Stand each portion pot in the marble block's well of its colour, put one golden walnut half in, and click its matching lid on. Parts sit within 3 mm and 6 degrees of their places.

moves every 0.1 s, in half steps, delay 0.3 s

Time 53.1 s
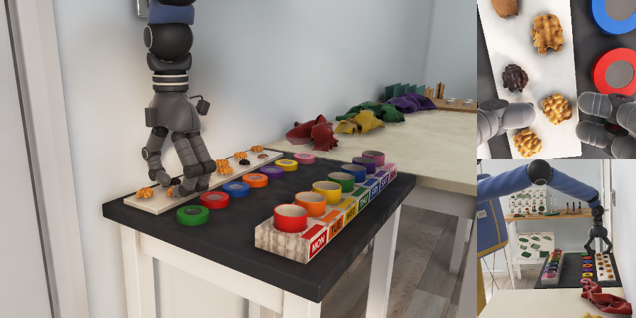C517 R472568416500600500571500430038t500469658i515529660m485530660e571439436

R501510497
R501498497
Rm500500501
hold
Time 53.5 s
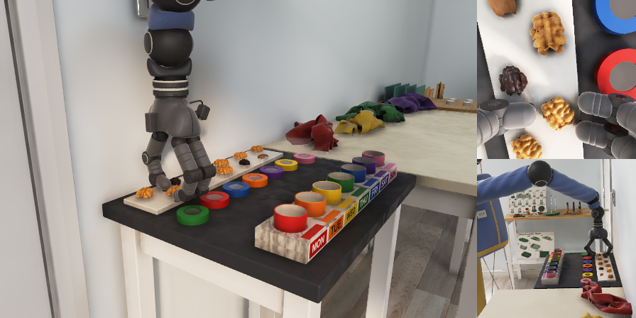C517 R472569416500600500571500430038t500469658i515529660m485530659e570440436

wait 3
Rt500505500i500495500m500495500
Rt500512500i500488500m500488500
Ri500499500m500488500
Rt500509500i500502499m500488500
Rt500495500i500498499m500501500
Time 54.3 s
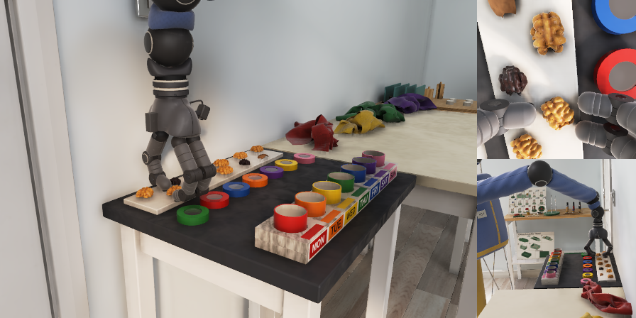C517 R472569416500600500571500430034t500471659i515528661m485527660e571440436

Rt500496499i500493499m500501499
Rt500499499i500490499m500500499
Rt500502499
hold
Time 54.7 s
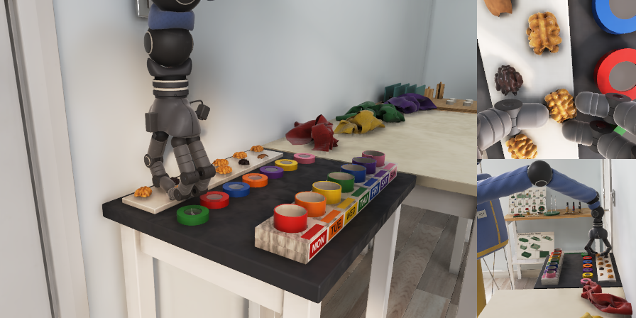C517 R472569416500600500571500430021t500478658i515525660m485518660e570440436

Rt500499500i500498499m500501500
Rt500501500i500497499m500499500
R501492497
R506472495
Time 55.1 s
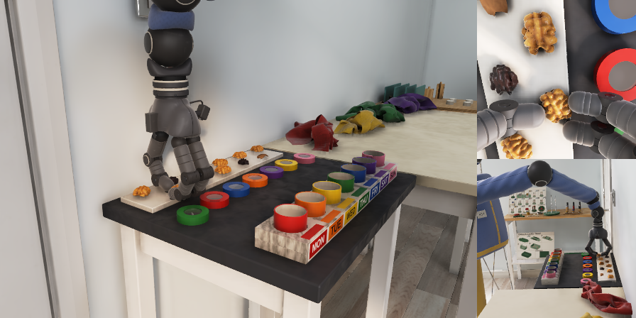C517 R472569416500600500571500430018t500477658i515520660m485517659e570440436

R518450491t500502499
R541438479m500499500
R566442466
R584460457i500497499
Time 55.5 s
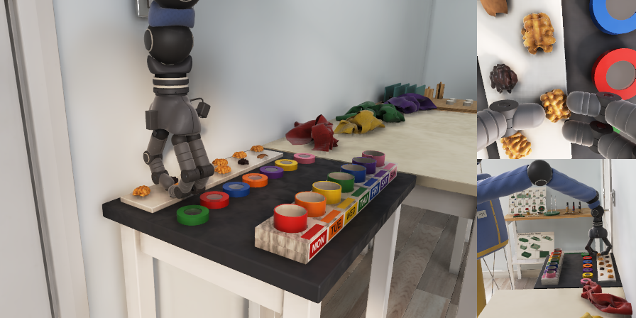C517 R473566415500600500571500430017t500477658i515519660m485516659e573436437

R593478453t500503499m500499500e552474532
R595492449
R595498449i500497499m500499500
R596500451t500503499i500496499
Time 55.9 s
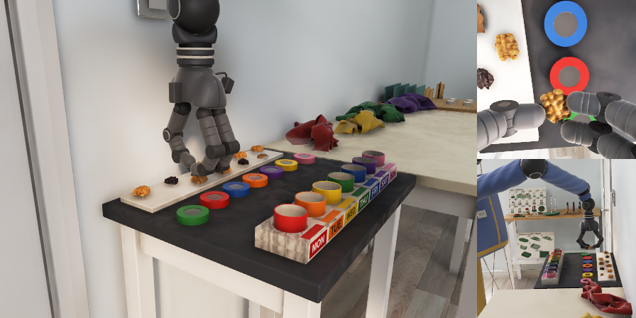C517 R489555408499600500571501430016t500478658i515519660m485515659e585427444

R594500450m500499500e540494525
R592500451e535492520
R586500454t500503499
R567504464m500499500
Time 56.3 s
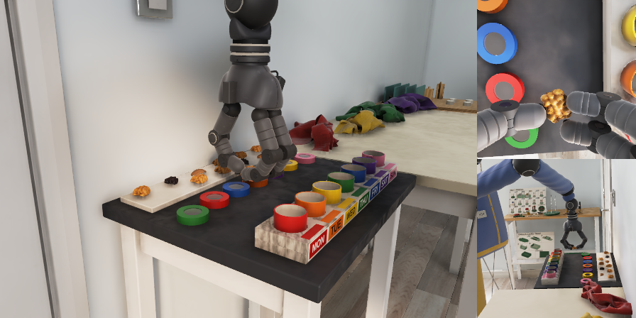C517 R510555397499600500571501430015t500478658i515519660m485514659e595425450

R544508476
R520506486t500503499i500495499
R505502493
hold
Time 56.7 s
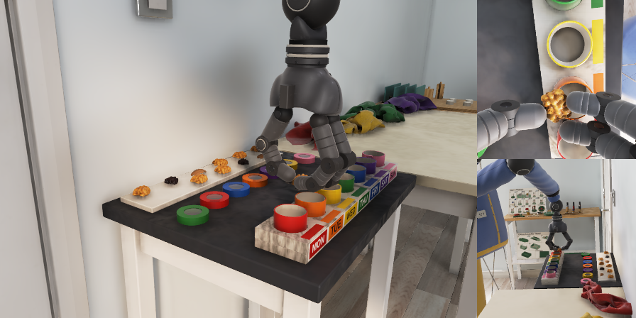C517 R527555389499600500571501430015t500479658i515518660m485514659e600425454

Ri500496498
hold
R493506495
R489510492t500502499i500497499
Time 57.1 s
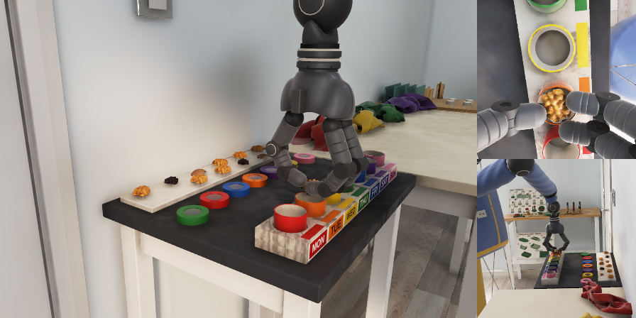C517 R528556388500600500571500430014t500479659i515518661m485513659e600425454

R492506493t500501500i500499500
R498500496t500499500i500501500m500501500
Rt500497500i500502500m500503500
Rt500496500i500504500m500504500
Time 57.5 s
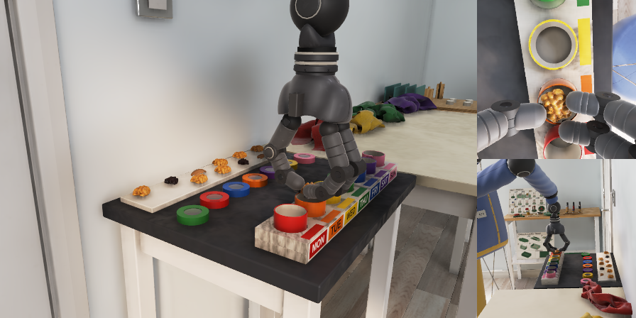C517 R527558387500600500571500430014t500479659i515518661m485513659e598426453

Rt500495500i500505500m500506500
Rt500492500i500510500m500513501
Rt500494500i500508499m500512501
hold
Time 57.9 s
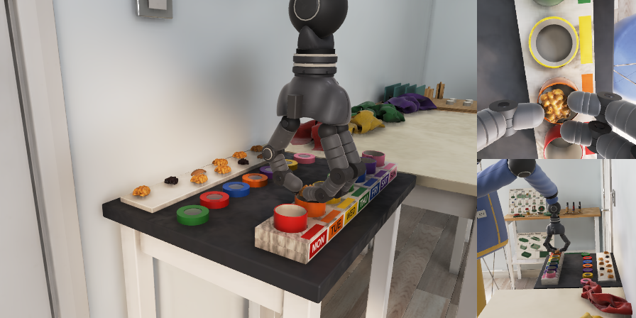C517 R527558387500600500571500430021t500475659i515521661m485516659e599426453

Rt500499500
hold
Rm500501500
hold
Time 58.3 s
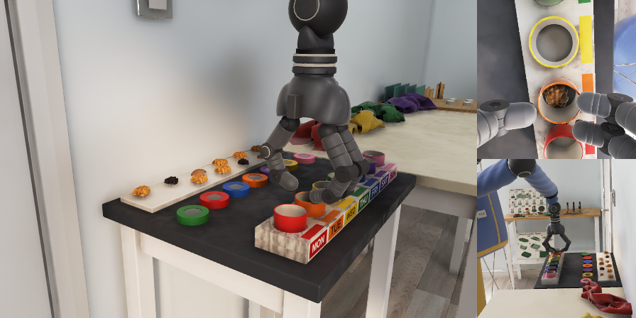C517 R527558387500600500571500430037t500469659i515529660m485528660e599426453

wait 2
R499486498
R499476498t500496500i500504500m500504500
R501474497t500493505i500512511m500513511
R500476496t500486516i500513516m500513516
R504482494503500501500t500486516
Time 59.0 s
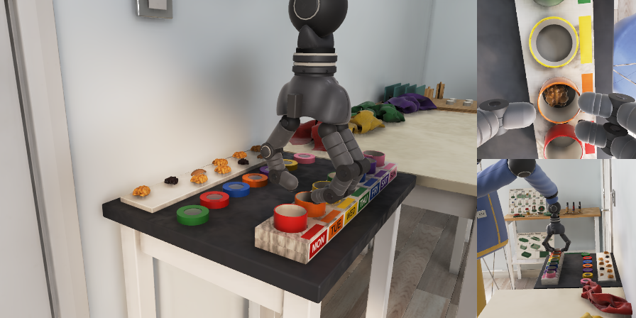C517 R527556387500600500571500430038t500469659i515530660m485530660e599425453

R509488491504500503500i500504506m500503506
R516492483505500506500t500495504i500505503m500505504e504486495
R522494477509500509500t500497501
R528496475512500510500t500501499
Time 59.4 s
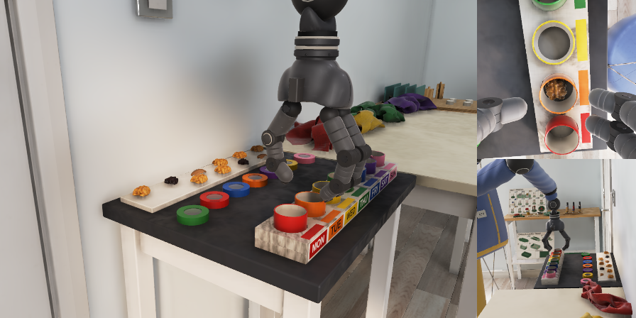C517 R528552387499600501571501430068t500453674i515544676m485544675e601422453

R529500474513500512500t500500499
R528502477513500512500
R523506479510500511500t500499501
R516510483505500506500
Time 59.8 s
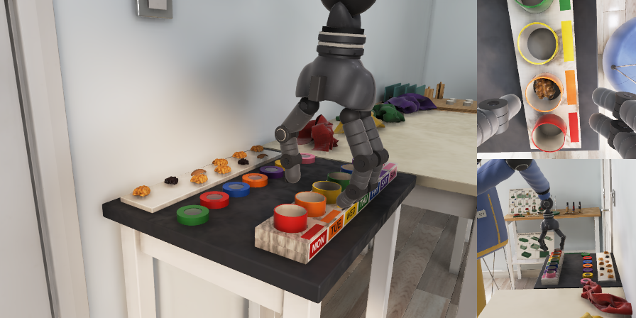C517 R533551382492599508571511430075t500451676i515548678m485549678e599418450

R508510489504500503500
R504506495
R501500497
hold
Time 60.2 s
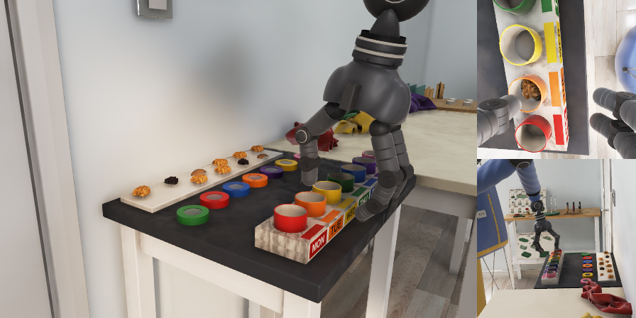C517 R537553379485598514570521431076t500450677i515548678m485549678e596417448

hold
hold
hold
hold
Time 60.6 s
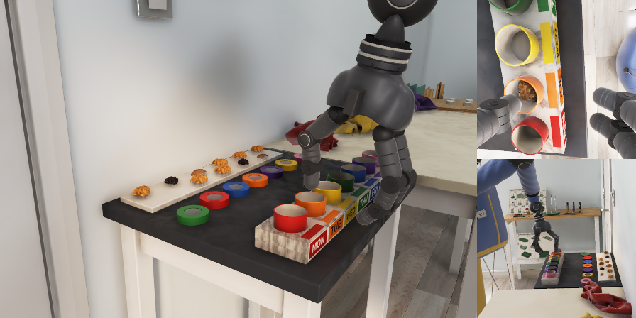C517 R538553379485598515570521432076t500450677i515548678m485549678e596418447

R498500496
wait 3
R499500498
R499504498
R500508500
R498510501
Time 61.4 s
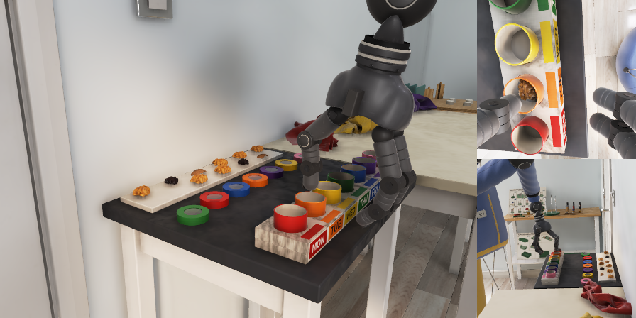C517 R537554379485598515570521432076t500450677i515548678m485549678e596418447

R497508499
R499508498
R501510497
R501510497
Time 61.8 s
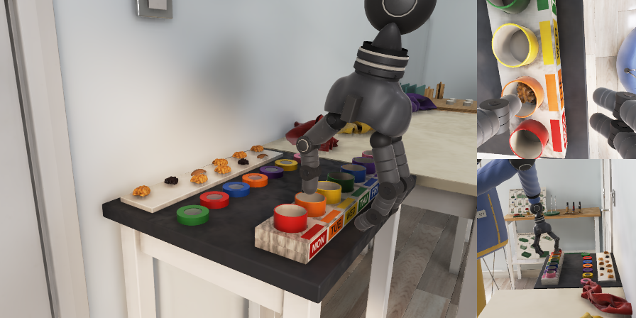C517 R537556379485598515570521432076t500450677i515548678m485549678e595420448

R499510498e498506501
R499510498
R499508498
R501508497
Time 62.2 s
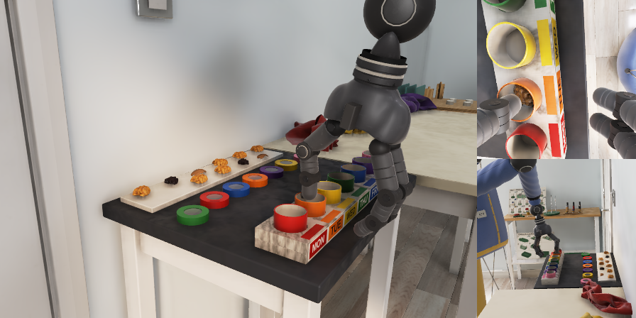C517 R537559380485598515570521432076t500450677i515548678m485549678e594421448

R501510497
R498510496
R498510496
R499498498
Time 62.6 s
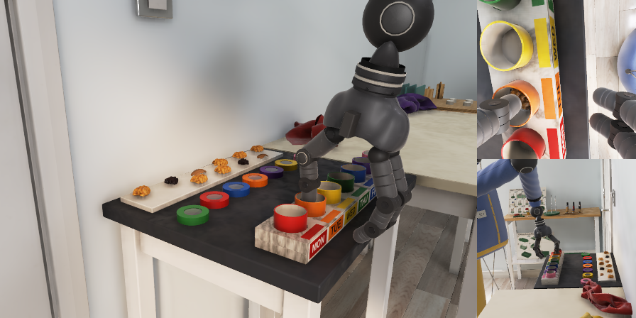C517 R537561380485598515570521432076t500450677i515548678m485549678e593423448

hold
Rt500500499
hold
hold
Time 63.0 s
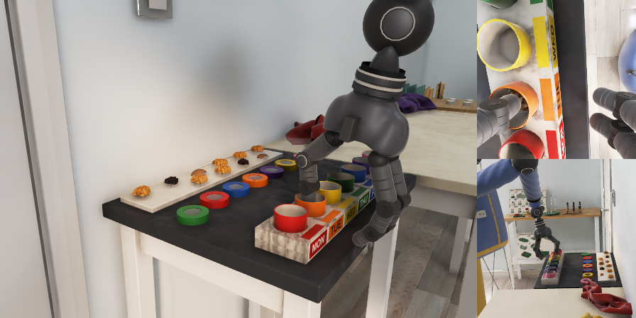C517 R537562380485598515570521432076t500450677i515548678m485549678e593424448

hold
R503500496
R504502494
R504502494t500501501
R504498494
R502490495
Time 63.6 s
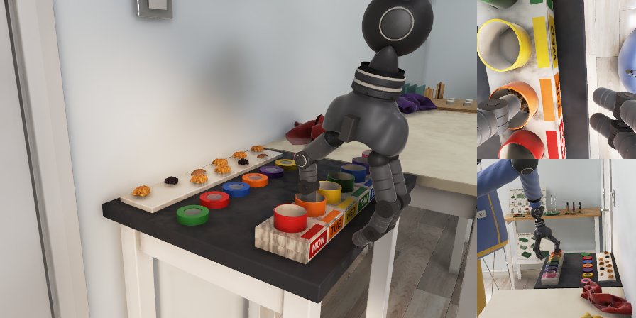C517 R537562379485598515570521432076t500449676i515548678m485549678e593424448

R500482496
R496466497
R495456498
R496470497
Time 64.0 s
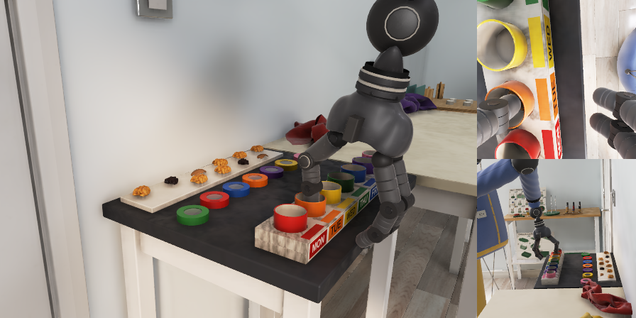C517 R538561379485598515570521432076t500450677i515548678m485549678e593422448

hold
hold
hold
R486488512500508500500t500504496i500496497m500496497
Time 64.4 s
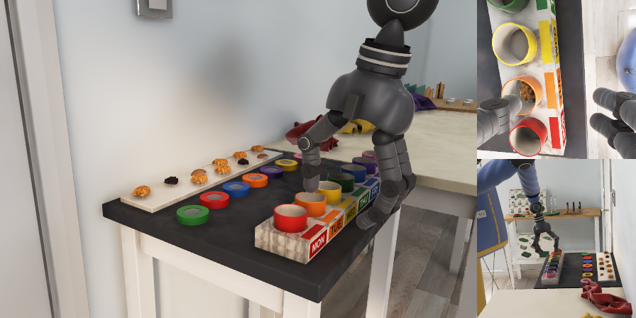C517 R537554378485598515570521432075t500450677i515548678m485549678e595418447

R471480526497518499500t500509489i500488485m500488485
R457486540495526498500t500512484i500487483m500487483e518502513
R446496552495532498500t500510489i500497497m500497496e511512512
R440498555496534500500t500503500i500501503m500501503e506518512
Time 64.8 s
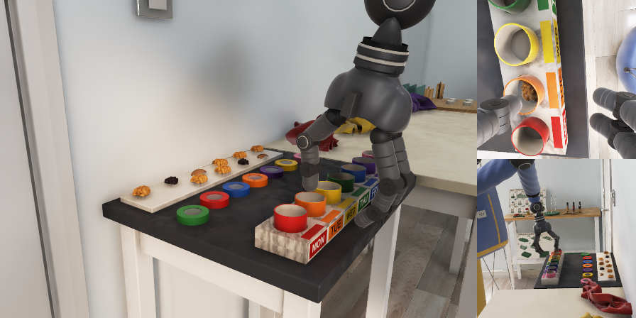C517 R535553381486598515567521428070t500453675i515545676m485546676e597418448

R440498553496534500500t500498501i500498496m500498496e502520513
R440496555496534500500t500498499i500496493m500496493e498520510
R440498555496534500500t500501494i500497494m500497493e496522509
R442500554496534500500t500501499i500501501m500501501e495522507
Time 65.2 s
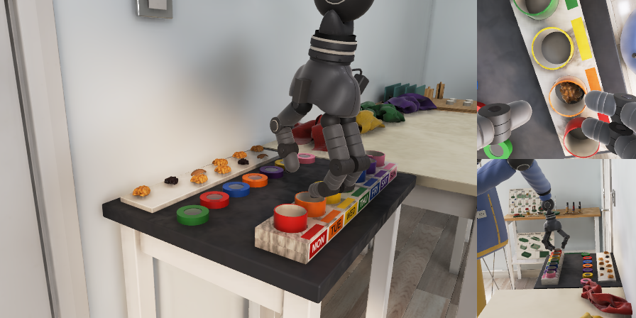C517 R523552392490599513548516413051t500464664i515538668m485538668e598421450

R440498555496536500500t500503499i500500501m500500501e491524505
R440496555496536500500t500501498i500500499m500499499e486528503
R440498555496534500500t500500501e482526500
R440498555496534500500t500499500e481524498
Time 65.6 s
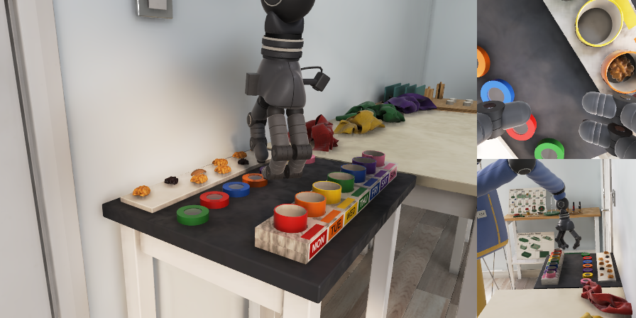C517 R510552405495599510523511403048t500464661i515534662m485535662e596425451

R441500552496534500500t500500498e478526496
R441504552496534500500t500501498e475530495
R444512553496534500500e470538493
R448524551496534500500e470544493
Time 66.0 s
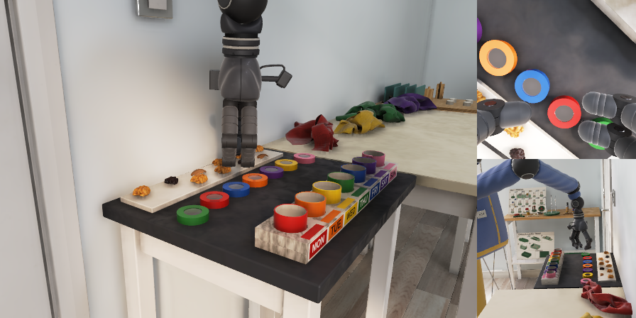C517 R497552418498600506496506400047t500464661i515534660m485533660e592431451

R455538543496532500500
R469542527498526501500
R485540510498518501500
R495524503501510502500
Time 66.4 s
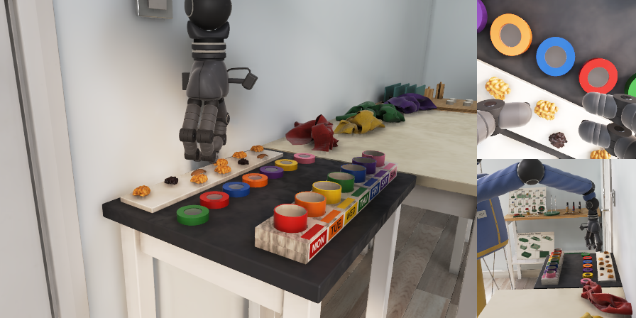C517 R485556430500600501470501405046t500465659i515534660m485533660e585440449

hold
R501496497501500502500
hold
R499500498t500503500i500496500m500496500
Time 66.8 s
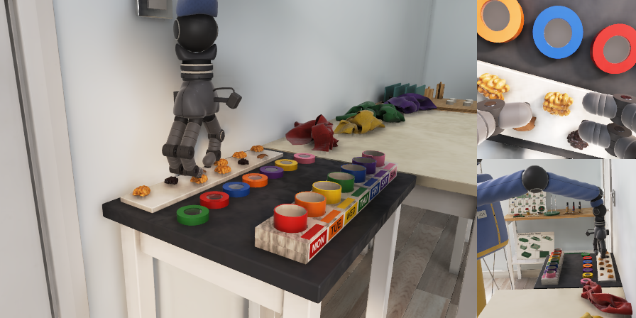C517 R482564433500600500458500409046t500465659i515534660m485533660e583445449

R498508496
R496516497t500503500m500497500
R496518497t500503499i500499499
R500516496t500501500i500499500
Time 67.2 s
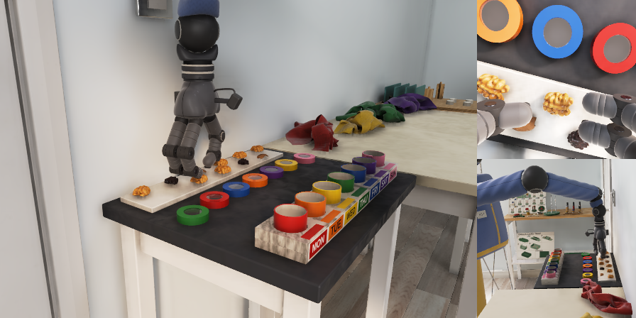C517 R482564433500600500458500409043t500466659i515532660m485531660e584446450

R501514497
R501510497
hold
hold
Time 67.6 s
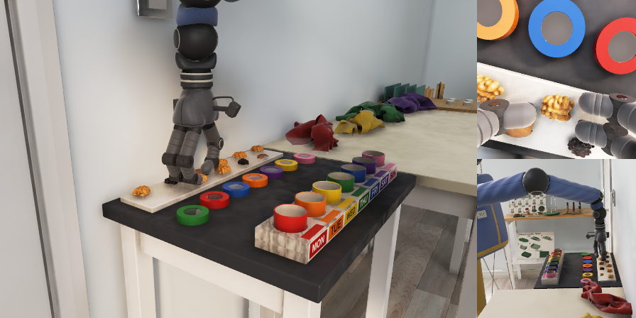C517 R481569433500600500458500409038t500469659i515530660m485530660e583448450

R499500498t500504500i500496500m500496500
Rt500512500i500488500m500488500
hold
Rt500509500i500488500m500488500
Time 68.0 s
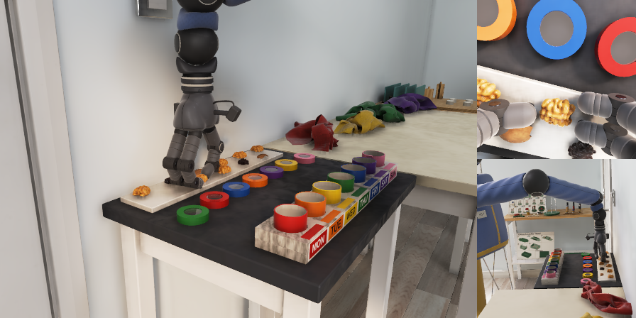C517 R481569433500600500458500409036t500470659i515529660m485529660e583449450

Rt500497499i500502499m500500499
Rt500498498i500502499m500499498
Rt500499497
Rt500504499i500498500m500496499
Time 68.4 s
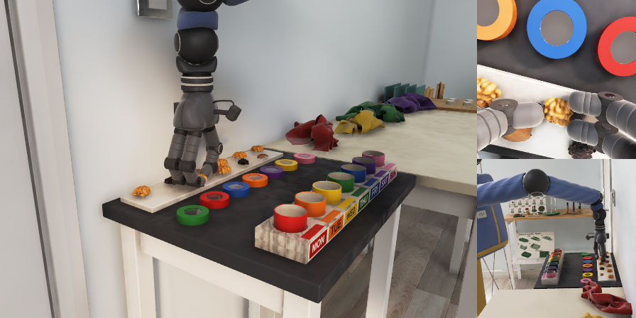C517 R481569433500600500459500409022t500476660i515520661m485521661e583449450

Ri500497500m500497500
Rt500503500
hold
R501496497m500497499
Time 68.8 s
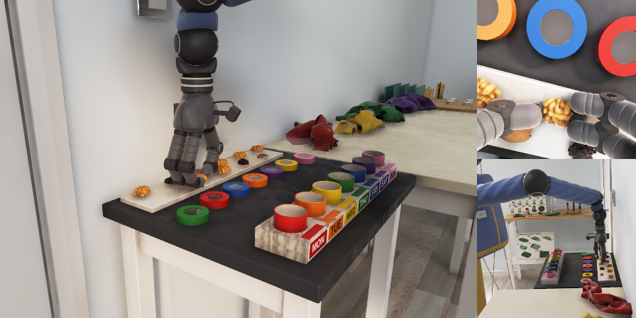C517 R481569433500600500459500409023t500475658i515521660m485521660e583449450

R504478495
R510458493
R527442482t500503499i500497499m500497499e520442499
R549442468e531424500
R567452459t500504498i500496499m500496499e543448514
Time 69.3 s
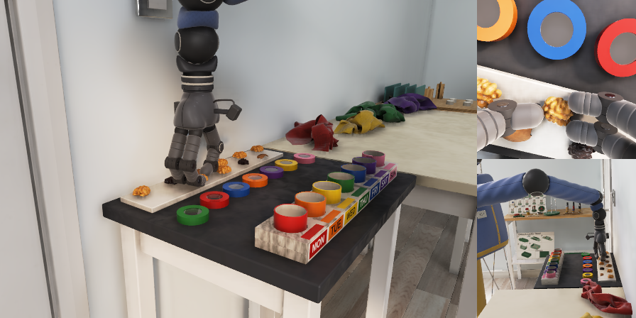C517 R482566432500600500459500409021t500476658i515520660m485520660e584446450

R579472453t500505498m500496499e548474525
R581488452e550488528
R583496451e548496527
R582498449e544498525
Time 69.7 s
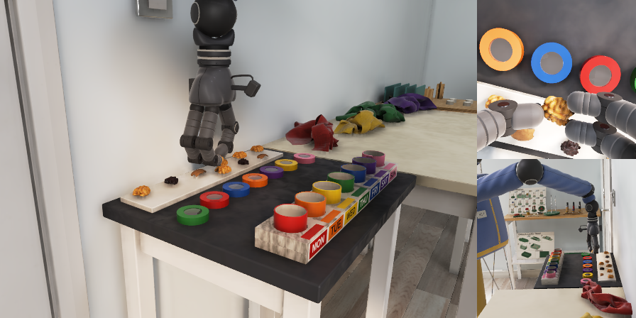C517 R494555425499600501458501409020t500477658i515519660m485519660e594433453

R582498449e539498520
R582498449
R582498449
R580500450
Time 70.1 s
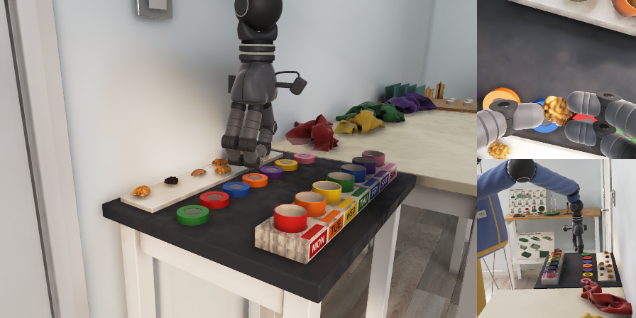C517 R512555415499600501459500409020t500477658i515519660m485519660e605431459

R574502456e529500512
R556504465
R537506476
R518506486
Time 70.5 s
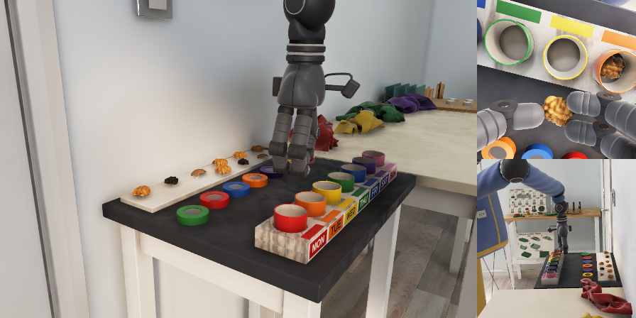C517 R530555405499600501459500409020t500477658i515519660m485519660e613430462

hold
R498498496499500498500
hold
R501498497
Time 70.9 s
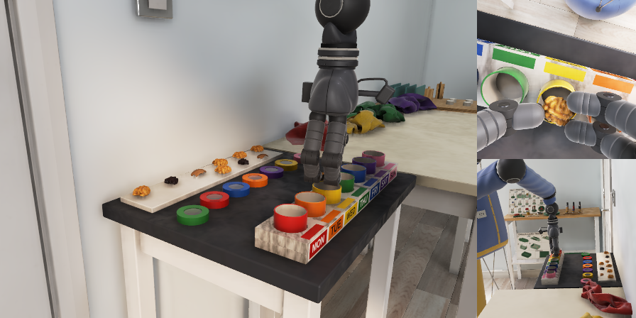C517 R538556401499600500459500409020t500477658i515519660m485519660e615431463

R504504503
R505510506t500503499
R502508504t500501500i500499500m500499500
Rt500499500i500501500m500501500
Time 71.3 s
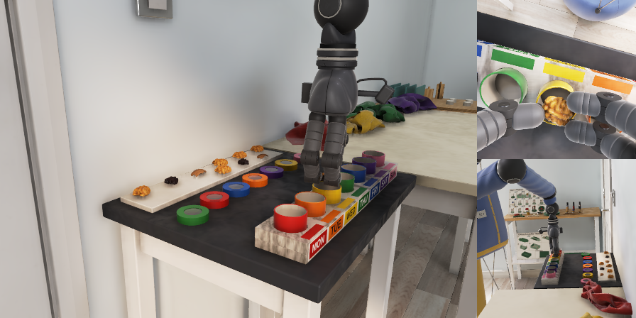C517 R538556401500600500459500409020t500477658i515519660m485519660e615431464

Rt500498500i500503500m500503500
Rt500496500i500504500m500504500
Rt500495500i500506500m500506500
Rt500494500i500508500m500508500
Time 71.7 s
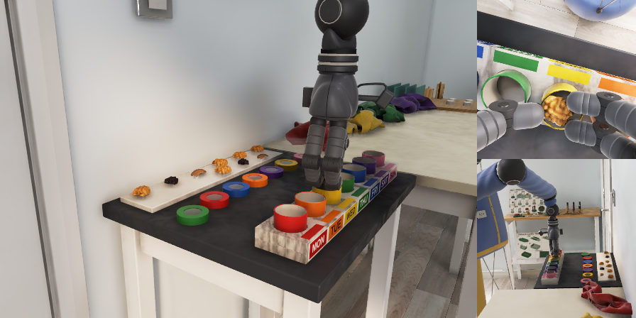C517 R538558402500600500459500409022t500476659i515520660m485520660e615432464

hold
hold
hold
hold
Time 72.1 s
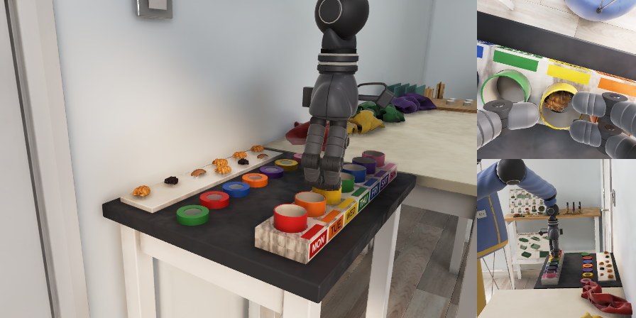C517 R538558402500600500459500409034t500470659i515527660m485527660e615432464

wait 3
R482494500500502500500t500496500i500504500m500504500
R462490504501504502500
R437492508503506501500t500497500
R416496511504510503500e451502478
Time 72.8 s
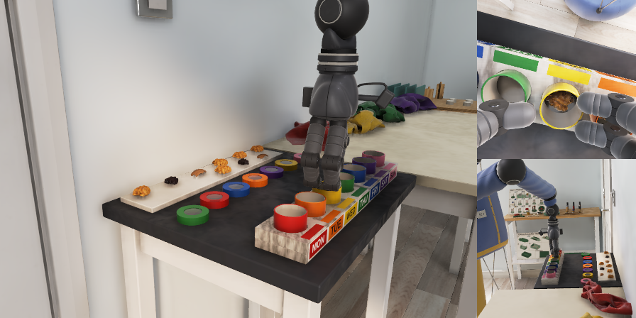C517 R538558402500600500458500409038t500469659i515529660m485530660e615432464

R405498512503512505500e446504474
R404496515503512505500
R404498515505512504500
R403498513505512504500
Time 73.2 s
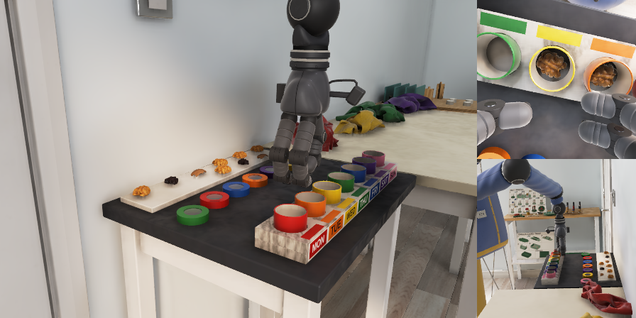C517 R522557404499600501453500412045t500465659i515533661m485533660e604432459

R403498513503512505500
R403498513503512505500
R402498514505512504500e440514461
R402498514505512506500e440510457
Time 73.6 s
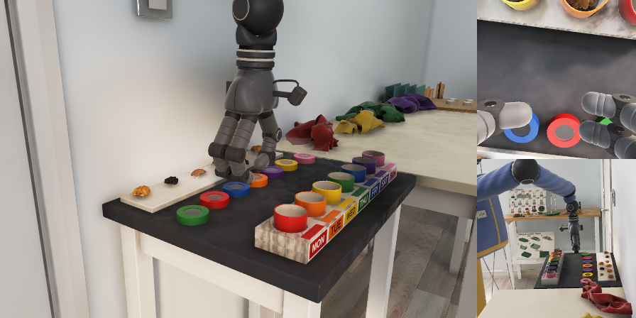C517 R501557408497600503445501417045t500465659i515533661m485533660e591435452

R402498514504512507500e442514457
R403500513503512505500e438522453
R408508513505510504500e439526450
R416518511505510506500e442530453
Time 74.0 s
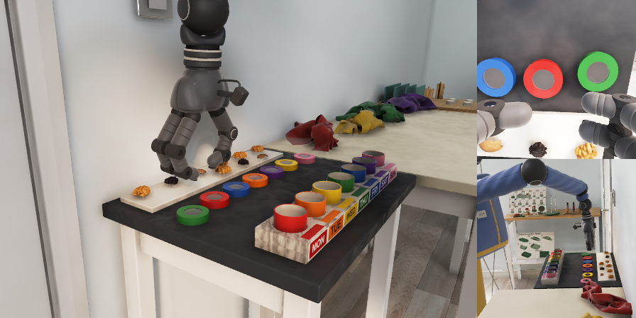C517 R479557411494600505437501422045t500465659i515533661m485533660e578437442

R441526508503508505500
R471530504502506504500
R490520503
hold
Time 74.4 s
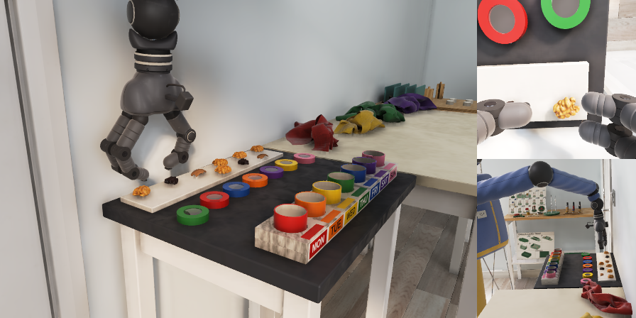C517 R459559414493599507431500427045t500465659i515533661m485533660e566443432

R502496499
hold
R501498497501500502500
hold
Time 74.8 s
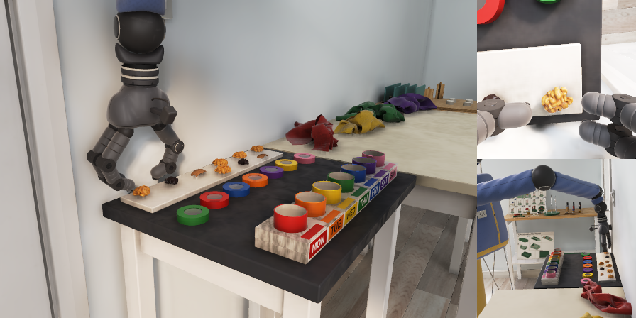C517 R457563415492599508430500429045t500465659i515533661m485533660e565445432

R502502499t500503500i500497500m500496500
R501512502
R501518502t500503500
R502518499t500503499i500499499m500499499
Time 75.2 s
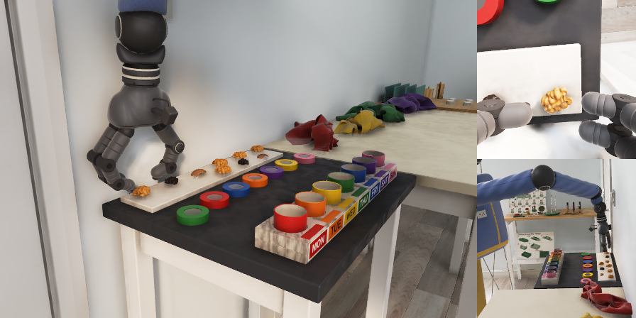C517 R457563415491599508430500429045t500465659i515533661m485533660e565445432

R501516497t500501500i500499500m500499500
R501512497
R502506499
hold
